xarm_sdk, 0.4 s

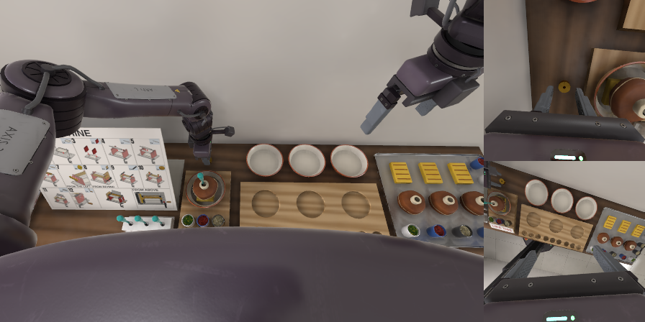R 377 -278 437, 0 0 -100, 34 -94 0, 110. L 508 121 46, 0 0 -100, -100 2 0, 42. Base. Head 0 63. Camera 119 -2 771, 45 0 -89, 0 -100 0
right.set_servo_cartesian([376.6, -278.5, 437.1, -179.9, 0.0, 20.0])
right.set_gripper_position(850)
left.set_servo_cartesian([508.0, 120.9, 45.7, -180.0, 0.1, -91.0])
left.set_gripper_position(328)
base.move(0.0, 0.0, 0.0)
head.move(-0.1, 62.9)

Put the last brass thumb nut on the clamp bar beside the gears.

right.set_servo_cartesian([376.7, -278.4, 437.1, -179.9, 0.1, 20.0])
left.set_servo_cartesian([507.9, 120.6, 21.7, -179.9, 0.1, -91.0])
base.move(0.0, -0.1, 0.0)
